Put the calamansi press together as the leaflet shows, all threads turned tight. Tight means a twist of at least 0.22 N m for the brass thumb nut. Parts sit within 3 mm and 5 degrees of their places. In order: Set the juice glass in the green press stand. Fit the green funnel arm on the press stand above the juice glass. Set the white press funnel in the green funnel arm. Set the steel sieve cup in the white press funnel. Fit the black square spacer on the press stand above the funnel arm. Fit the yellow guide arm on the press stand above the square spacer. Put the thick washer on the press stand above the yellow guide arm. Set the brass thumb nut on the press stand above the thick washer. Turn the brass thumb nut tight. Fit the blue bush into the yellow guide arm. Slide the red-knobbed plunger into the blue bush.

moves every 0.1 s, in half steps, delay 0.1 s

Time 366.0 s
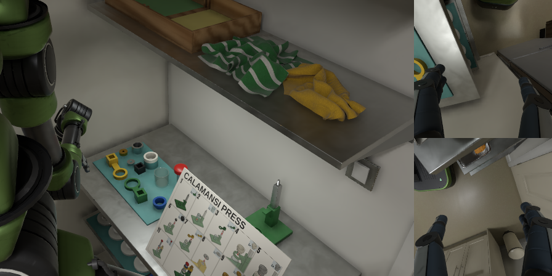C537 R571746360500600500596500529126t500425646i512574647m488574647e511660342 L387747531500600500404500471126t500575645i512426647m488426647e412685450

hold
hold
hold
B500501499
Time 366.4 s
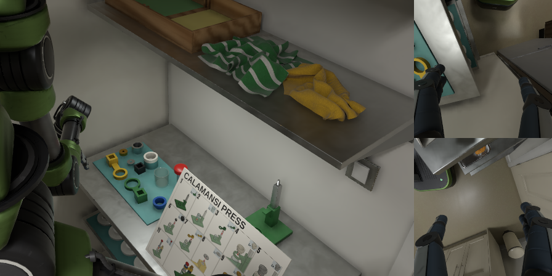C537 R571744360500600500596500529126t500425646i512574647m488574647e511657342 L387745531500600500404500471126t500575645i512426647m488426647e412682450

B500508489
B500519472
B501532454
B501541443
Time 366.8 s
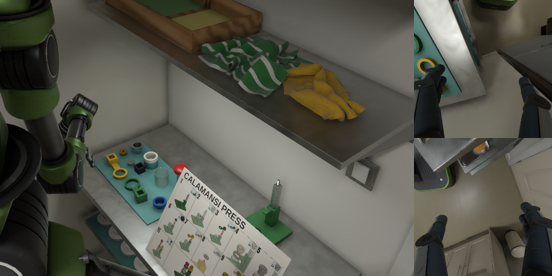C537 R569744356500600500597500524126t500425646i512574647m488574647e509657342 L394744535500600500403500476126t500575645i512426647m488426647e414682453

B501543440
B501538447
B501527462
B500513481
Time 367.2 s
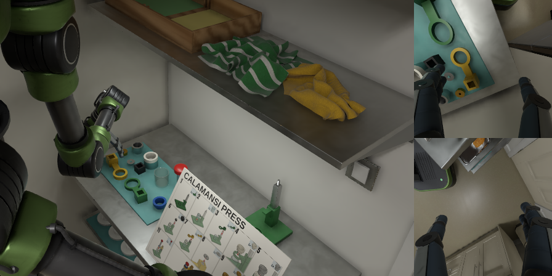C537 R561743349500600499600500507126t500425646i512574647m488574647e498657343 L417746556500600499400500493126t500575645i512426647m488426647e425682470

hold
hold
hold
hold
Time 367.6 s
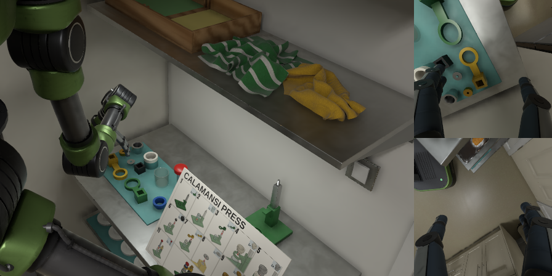C537 R561744345500600500600500506126t500425646i512574647m488574647e497657342 L419744553500600500400500494126t500575645i512426647m488426647e426682469

hold
hold
hold
hold
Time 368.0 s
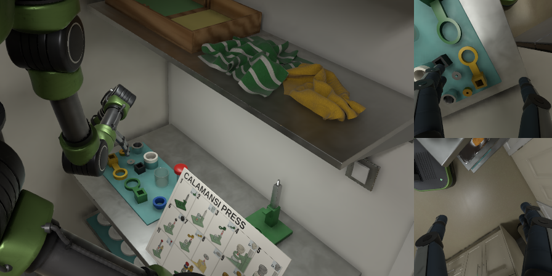C537 R560744347500600500600500507126t500425646i512574647m488574647e497657343 L419745555500600499400500493126t500575645i512426647m488426647e426682470

hold
L498488494
L500482497500504500500t500496500i500504500m500504500
L509480498500512500500t500488500i500512500m500512500
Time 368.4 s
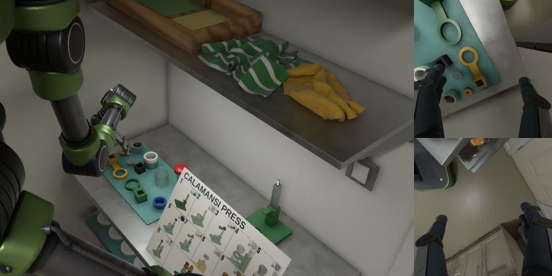C537 R560744346500600500600500506126t500425646i512574647m488574647e497657342 L419744554500600500400500494126t500575645i512426647m488426647e426682470

L522484495500522500500t500488500i500512500m500512500
L536494487500536500500t500489500i500511500m500511500
L550500481500550500500t500489500i500511500m500511500
L561506476500562500500t500489500i500511500m500511500
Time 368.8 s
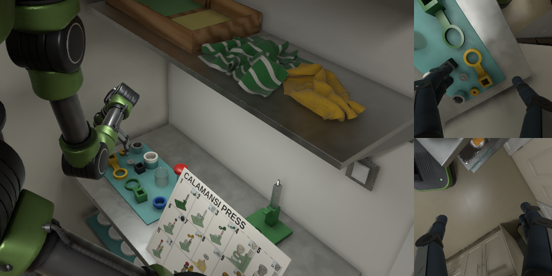C537 R560744347500600500600500506126t500425646i512574647m488574647e497657343 L423742554500600499400500507104t500561646i512440647m488440647e426683468

L569510476502570499500t500489500i500511500m500511500
L574514476502576499500t500489500i500511500m500511500
R497498500 L576514475502578499500t500497500i500503500m500503500
L576514475502578499500t500486499i500511500m500511500
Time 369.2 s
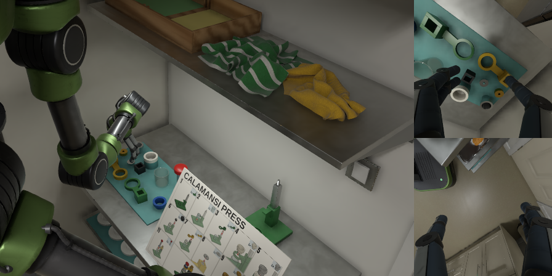C537 R560744347500600500600500506126t500425646i512574647m488574647e497657343 L435744550500600500411500545077t500548646i512453647m488453647e427684461

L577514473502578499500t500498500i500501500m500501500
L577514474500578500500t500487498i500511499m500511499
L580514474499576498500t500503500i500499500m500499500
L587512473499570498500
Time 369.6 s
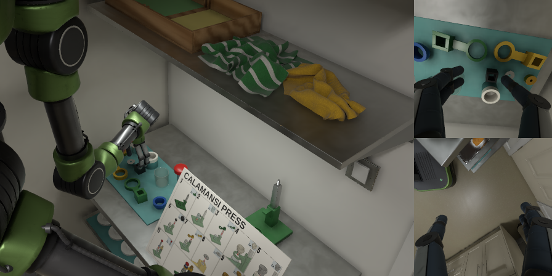C537 R560744347500600500600500506126t500425646i512574647m488574647e497657343 L448746547499600500439499579061t500539645i512460647m488460647e426685454

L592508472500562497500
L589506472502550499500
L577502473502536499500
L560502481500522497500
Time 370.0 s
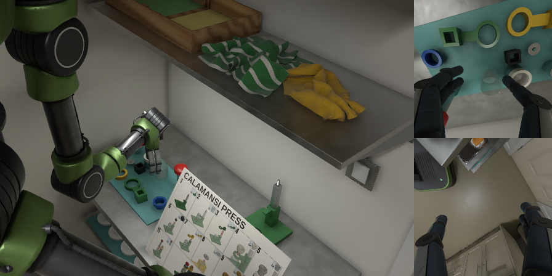C537 R561744347500600500600500506126t500425646i512574647m488574647e497657343 L462748543499600500469500595070t500544646i512457647m488457647e425685451

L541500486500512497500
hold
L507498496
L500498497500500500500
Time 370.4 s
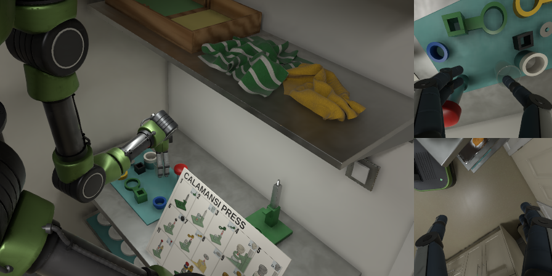C537 R561744347500600500600500506126t500425646i512574647m488574647e497657343 L469748541500600500476500597070t500544646i512457647m488457647e426685452

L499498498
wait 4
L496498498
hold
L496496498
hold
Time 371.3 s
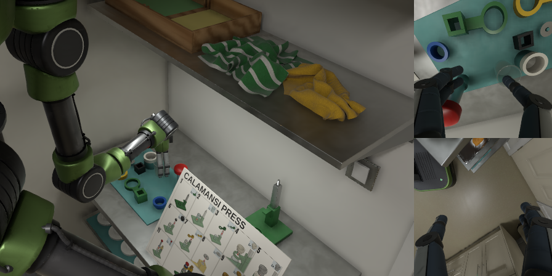C537 R561744347500600500600500506126t500425646i512574647m488574647e497657343 L469748541500600500476500597070t500544646i512457647m488457647e426685452

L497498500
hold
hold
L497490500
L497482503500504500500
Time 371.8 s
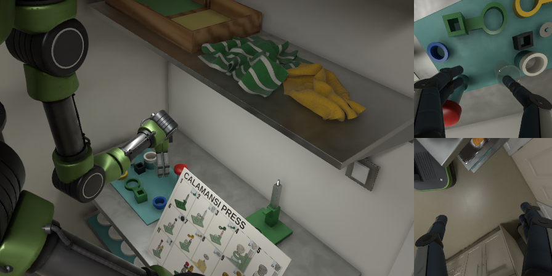C537 R561744347500600500600500506126t500425646i512574647m488574647e497657343 L469748541500600500476500597070t500544646i512457647m488457647e426685452

L496480511500512500500
L495486522500522500500
L494498534500532500500
L494508545500540500500
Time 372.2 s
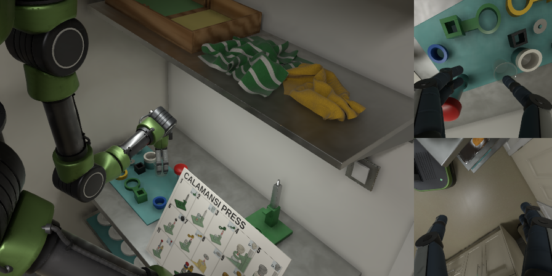C537 R560744347500600500600500506126t500425646i512574647m488574647e497657343 L469746543500600500483500599070t500544646i512457647m488457647e426685452

L492512552500542500500
L493510556502538499500
L492506549502528499500
L494502536502516499500
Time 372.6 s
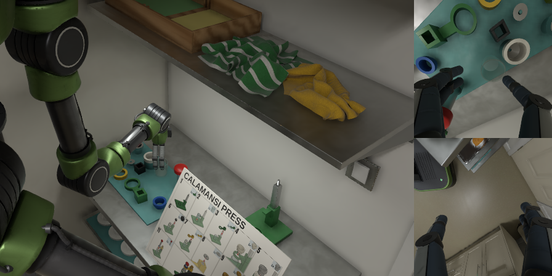C537 R561744347500600500600500506126t500425646i512574647m488574647e497657343 L468748551500600500505500600070t500544646i512457647m488457647e427685456

L496500520
hold
L497498503
hold
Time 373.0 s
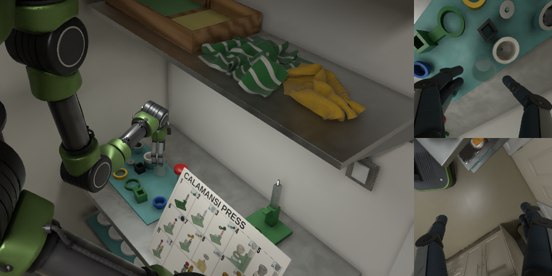C537 R561744347500600500600500506126t500425646i512574647m488574647e497657343 L467748555500600500510500599070t500544646i512457647m488457647e429684459

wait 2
L499508498
L500518500
L501534502
L501546502500502500500t500496500i500504500m500504500
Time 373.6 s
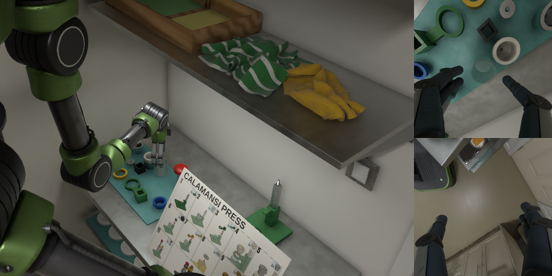C537 R560744347500600500600500506126t500425646i512574647m488574647e497657343 L467750555500600500510500599070t500544646i512457647m488457647e429684460

L500546500t500495500i500505500m500505500
L499538498t500495500
L499522498t500495500i500505500m500505500
Lt500495500i500505500m500505500
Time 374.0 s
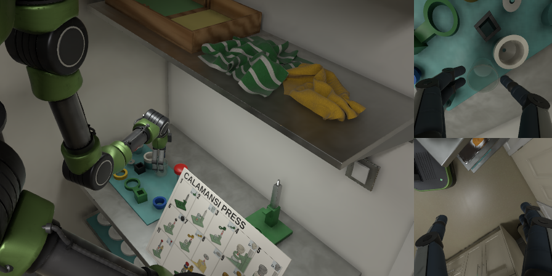C537 R561744347500600500600500506126t500425646i512574647m488574647e497657343 L468757556500600500511500599060t500539646i512462647m488462647e430684461

Lt500495500i500505500m500505500
Lt500495500i500505500m500505500
Lt500495500i500505500m500505500
Lt500499500i500506500m500506500
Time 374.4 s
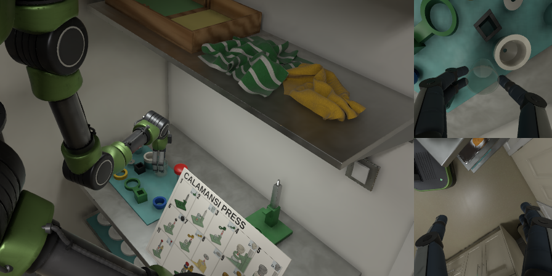C537 R560744347500600500600500506126t500425646i512574647m488574647e497657343 L468758556500600500511500599050t500534646i512467647m488467647e430684461

Lt500499500i500501500m500501500
L499496498t500494499i500504499m500504499
L499488498t500489497i500506498m500506498
L499478498t500487497i500508498m500509498
L499470498
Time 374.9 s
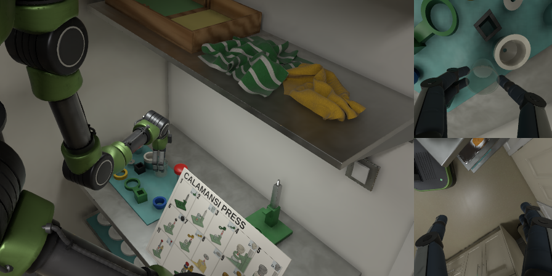C537 R561744347500600500600500506126t500425646i512574647m488574647e497657343 L468757556500600500511500599047t500533645i512468647m488468647e430684461

L497470497i500510498m500510498
L499476498
hold
L497494500
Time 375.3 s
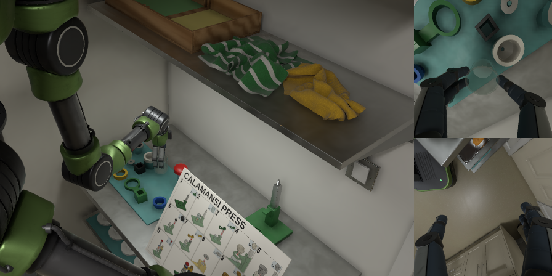C537 R561744347500600500600500506126t500425646i512574647m488574647e497657343 L468753556500600500511500599047t500532645i512469647m488468647e429684461

hold
hold
L501490502
L508478503
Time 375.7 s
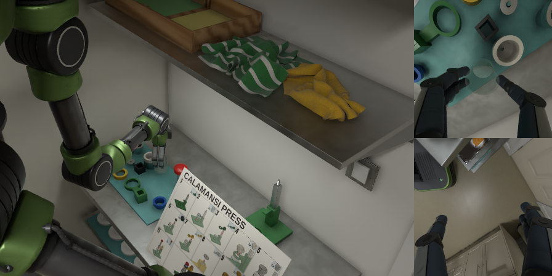C537 R561744347500600500600500506126t500425646i512574647m488574647e497657343 L468753556500600500511500599047t500532645i512469647m488468647e429684461

L519458510
L528440518
L536420524
L543408526
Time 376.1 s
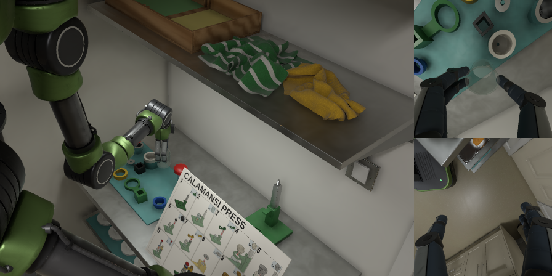C537 R560744347500600500600500506126t500425646i512574647m488574647e497657343 L471746558500600500511500599047t500532645i512469647m488468647e430684462

L552402524499498498500
L558404519499496498500
L569416501500492500500
L578436478500488500500
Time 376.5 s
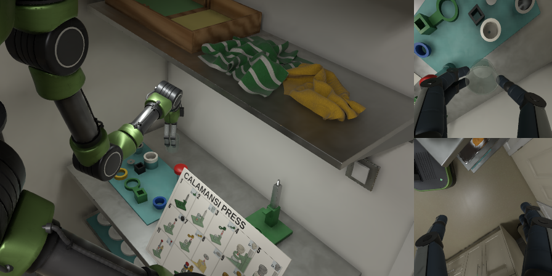C537 R561744347500600500600500506126t500425646i512574647m488574647e497657343 L481730562500600500509500600047t500532645i512469647m488468647e436682470

L586464450500482500500
L594486428500478500500
L595506411500476500500
L597516404500474500500
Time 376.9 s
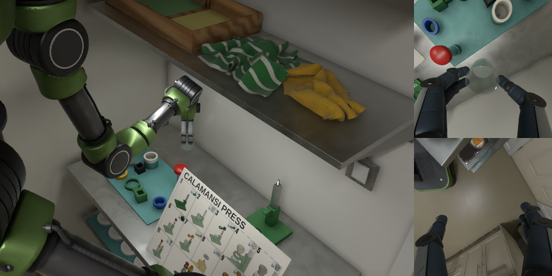C537 R561744347500600500600500506126t500425646i512574647m488574647e497657343 L496726553500600500498500600047t500532645i512469647m488468647e441681470

L594520401500474500500
L592520401500472500500
L586520395500472500500
L581520392499472498500
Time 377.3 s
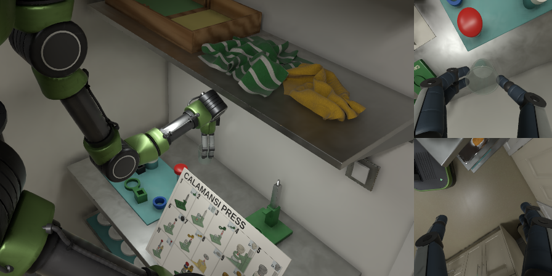C537 R561744347500600500600500506126t500425646i512574647m488574647e497657343 L510729540500600500485500599047t500532645i512469647m488468647e445680467

L573522385499474498500
L568522382499474498500
L560520376500474500500
L553520374500474500500
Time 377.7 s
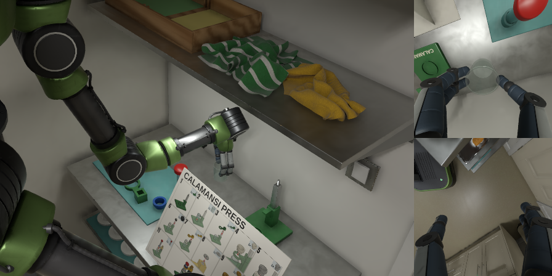C537 R561744347500600500600500506126t500425646i512574647m488574647e497657343 L525733519500600500468500595047t500532645i512469647m488468647e452679463

L547520370500474500500
L543520371499474498500
L543520371499474498500
L545524375499476498500
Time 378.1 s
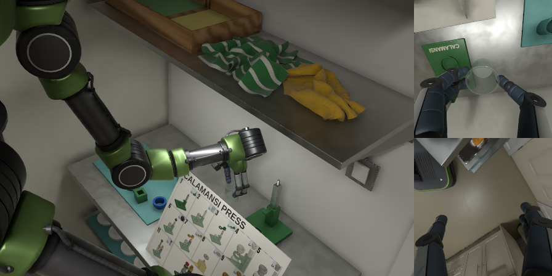C537 R561744347500600500600500506126t500425646i512574647m488574647e497657343 L532737501500600501456499590047t500532645i512469647m488468647e456678459

L551536388498478501500
L559548405498480501500
L562556437498486501500
L560560465499490498500
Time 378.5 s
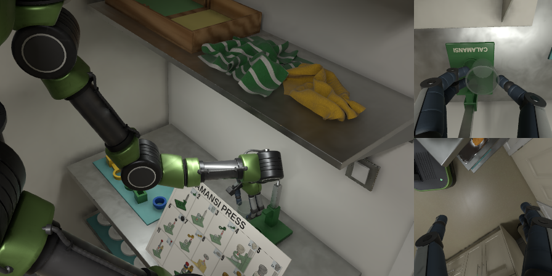C537 R561744347500600500600500506126t500425646i512574647m488574647e497657343 L541743483500600501445499584047t500532645i512469647m488468647e464675455

L545550488
L530534498
L513516500
hold
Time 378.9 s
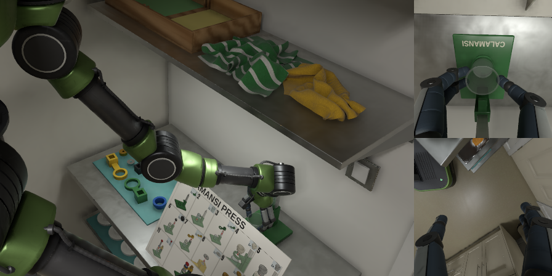C537 R561744347500600500600500506126t500425646i512574647m488574647e497658343 L549751481500600500442500582047t500532645i512469647m488468647e477668455

hold
hold
hold
L498498501
hold
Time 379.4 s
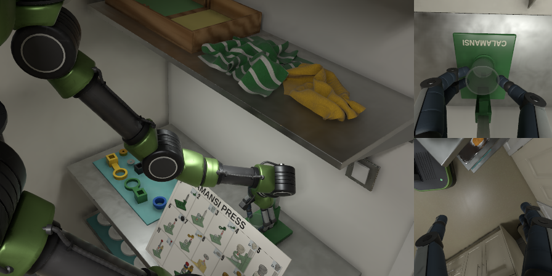C537 R561744347500600500600500506126t500425646i512574647m488574647e497658343 L549752481500600500443500582047t500532645i512469647m488468647e478667456

hold
L494502500
L493508501
L492514499
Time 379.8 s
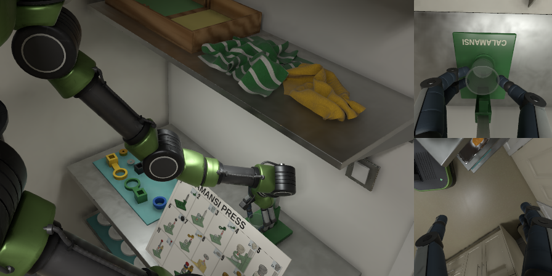C537 R561744347500600500600500506126t500425646i512574647m488574647e497658343 L549752481500600500443500582047t500532645i512469647m488468647e478667456

L494514500
L497514500
L497512500
hold
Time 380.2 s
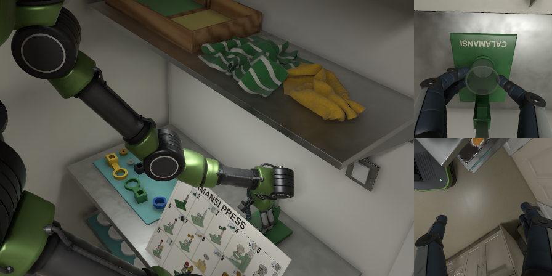C537 R561744347500600500600500506126t500425646i512574647m488574647e497658343 L549755481500600500443500582047t500532645i512469647m488468647e479667456

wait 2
Lt500492499i500507499m500507499
L497498500t500497500i500502500m500503500
L497496500t500501500i500499500m500499500
L497494500t500502500i500498500m500498500
L497486500t500503500i500497500m500497500
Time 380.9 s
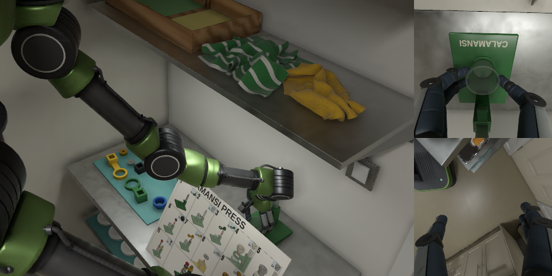C537 R561744347500600500600500506126t500425646i512574647m488574647e497658343 L549755481500600500443500582049t500534645i512468647m488467647e479666456

L497472500t500504500i500496500m500496500
L497452500t500505500i500494500m500495500
L496436501500496500500
L491438508500484500500
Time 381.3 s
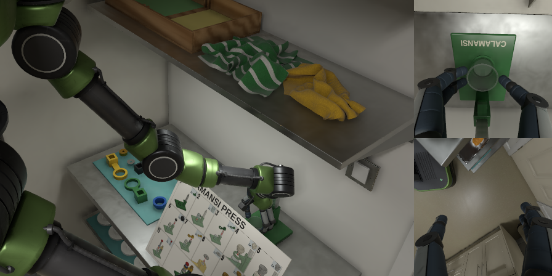C537 R561744347500600500600500506126t500425646i512574647m488574647e497658343 L549752481500600500443500582057t500538645i512464647m488464647e477668456

L485452516499470498500
L478468524499454490500
L473478531500440479500
L469482534501434465500
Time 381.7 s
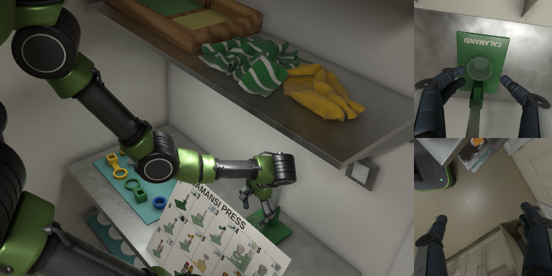C537 R561744347500600500600500506126t500425646i512574647m488574647e497658343 L547743484503600500429502571062t500540645i512461647m488461647e472671457

L467482536502432456500t500496500i500504500m500504500
L463482537498430454500t500497500i500502500m500502500
L464482538495428457500t500493499i500505499m500505499
L466484540489426459500t500499500i500501500m500501500
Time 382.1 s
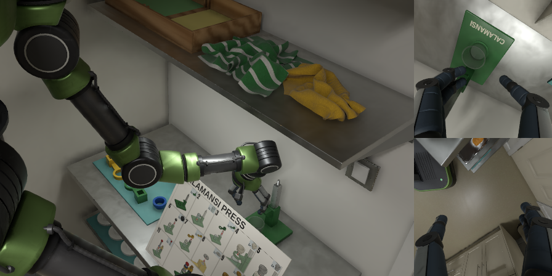C537 R561744347500600500600500506126t500425646i512574647m488574647e497658343 L542741490525597506410521539057t500537645i512463647m488463647e458678458

L467484541484426463500t500495500i500505500m500505500
L465484543481424469500t500500501i500501500m500501500
L465482543477424473500i500501500
L465482543472424477500
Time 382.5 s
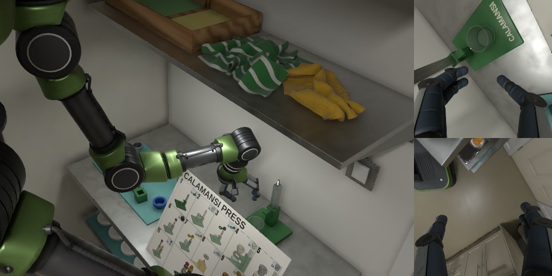C537 R561744347500600500600500506126t500425646i512574647m488574647e497657343 L537738496540591513409541497050t500534646i512466646m488467647e449681459

L464480544471424478500t500501500
L464480544468424480500
L464480544467424483500
L465480543464424486500
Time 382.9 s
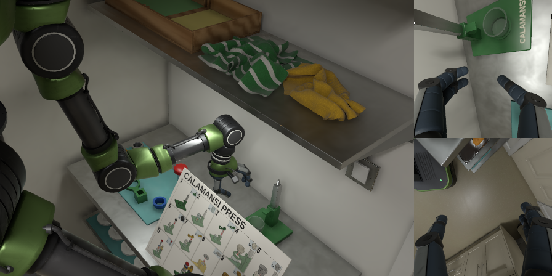C537 R561744347500600500600500506126t500425646i512574647m488574647e497657343 L533735503545588517422548459052t500535646i512466646m488466646e445682460

L465480543464424489500
L463480542462424490500
L457480539462426493500
L450480534462426496500
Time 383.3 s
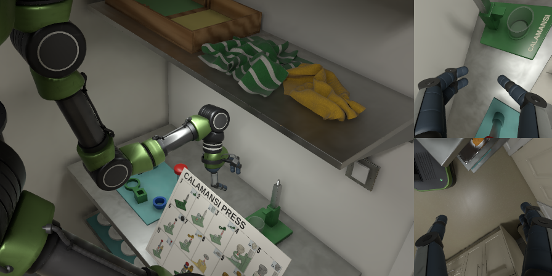C537 R561744347500600500600500506126t500425646i512574647m488574647e497657343 L527732510544588518452540422052t500535646i512466646m488466646e441682462

L444480530462426498500
L437480525462424501500
L432480519461424504500
L425480514460424508500
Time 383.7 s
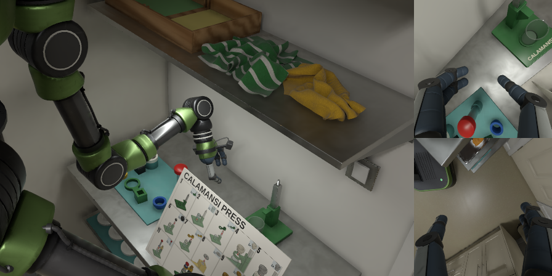C537 R561744347500600500600500506126t500425646i512574647m488574647e497657343 L518729515538591517491522403052t500535646i512466646m488466646e437683462

L420482511461424512500
L418480509459424517500
L417482508460426521500
L419482506461428525500
